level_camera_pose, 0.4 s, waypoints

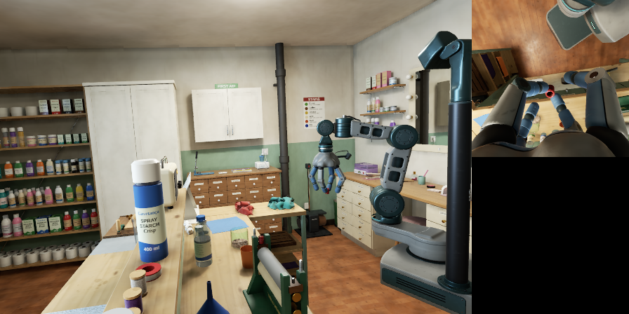R 378 276 1151, 0 100 0, -71 0 -71, 13, tips 0 -18 158, 47 0 157, 0 14 157, -47 0 158. Base. Camera 564, -1 10 99, 100 6 0
R594569538500600500429500429013t500500500i500500500m500500500r500500500 B500500500

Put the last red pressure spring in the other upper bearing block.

R594569538500600500429500429000t500504498m500496498 B434496570
